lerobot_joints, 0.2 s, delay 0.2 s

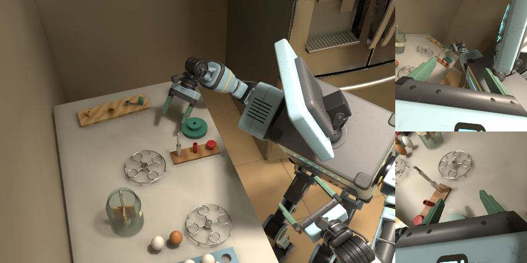R joints -14 29 96 127 -83 91 -25, 206 -584 112, 74 4 -68, 4 -100 0, 84. L joints 95 12 -14 105 -60 86 0, 409 44 368, -40 -91 -7, -86 35 36, 110. Torso joints 304. Base. Camera 1109 263 1372, -52 -42 -74, -62 79 -1
{"right_j1.pos": -13.8, "right_j2.pos": 28.9, "right_j3.pos": 95.8, "right_j4.pos": 126.9, "right_j5.pos": -82.7, "right_j6.pos": 91.1, "right_j7.pos": -25.5, "right_grip.pos": 76, "left_j1.pos": 94.9, "left_j2.pos": 12.0, "left_j3.pos": -13.5, "left_j4.pos": 105.1, "left_j5.pos": -59.9, "left_j6.pos": 85.5, "left_j7.pos": -0.1, "left_grip.pos": 100, "t1.pos": 303.9, "forward.pos": 0.0, "left.pos": 0.0, "turn_left.pos": 0.0}

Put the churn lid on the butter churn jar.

{"right_j1.pos": -16.2, "right_j2.pos": 12.9, "right_j3.pos": 103.4, "right_j4.pos": 129.5, "right_j5.pos": -75.8, "right_j6.pos": 96.0, "right_j7.pos": -38.0, "right_grip.pos": 80, "left_j1.pos": 94.9, "left_j2.pos": 12.0, "left_j3.pos": -13.6, "left_j4.pos": 105.1, "left_j5.pos": -59.9, "left_j6.pos": 85.5, "left_j7.pos": -0.1, "left_grip.pos": 100, "t1.pos": 304.0, "forward.pos": -0.2, "left.pos": 0.2, "turn_left.pos": 0.0}
